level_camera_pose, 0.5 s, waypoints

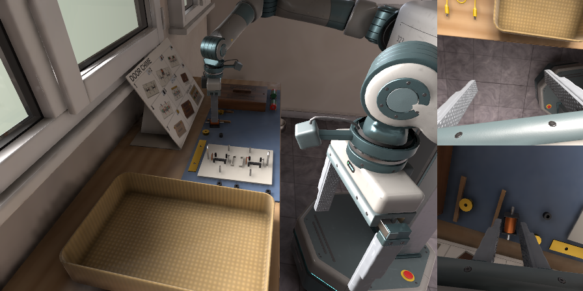R -17 548 921, 0 100 1, 0 1 -100, 34. L 185 376 258, 0 100 0, -6 0 100, 128. Base. Camera 1351, 0 60 80, 100 0 0
R496637480500600501500501400034 L546594314500600500494500600128 B500500500

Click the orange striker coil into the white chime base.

R496642480500600501500501400034 B501500500
